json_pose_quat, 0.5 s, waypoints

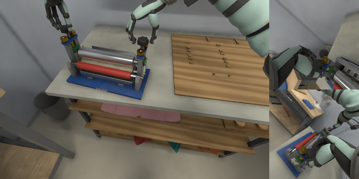R 590 -25 198, -1 -3 -100, 11 99 -3, 42, tips 12 12 105, 18 67 105, 4 67 105. L 671 245 199, -4 -1 -100, -52 -85 3, 41, tips 13 -12 104, 18 -66 105, 3 -66 105. Base. Head 0 34. Camera 235 0 400, 62 0 -78, 0 -100 0
{"right": {"position": [0.590, -0.025, 0.198], "rotation": [0.007, -0.057, -0.998, 0.015], "gripper": 0.042, "thumb": [0.012, 0.012, 0.105], "index": [0.018, 0.067, 0.105], "middle": [0.004, 0.067, 0.105]}, "left": {"position": [0.671, 0.245, 0.199], "rotation": [0.009, 0.962, -0.272, -0.019], "gripper": 0.041, "thumb": [0.013, -0.012, 0.104], "index": [0.018, -0.066, 0.105], "middle": [0.003, -0.066, 0.105]}, "base": [0.000, 0.000, 0.000], "head": [0.000, 0.601]}

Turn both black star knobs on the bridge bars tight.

{"right": {"position": [0.590, -0.026, 0.198], "rotation": [0.002, 0.073, -0.997, 0.014], "gripper": 0.043, "index": [0.018, 0.066, 0.106]}, "left": {"position": [0.671, 0.245, 0.201], "rotation": [0.008, 0.990, -0.141, -0.017], "thumb": [0.012, -0.012, 0.104], "middle": [0.003, -0.067, 0.106]}, "head": [0.006, 0.596]}
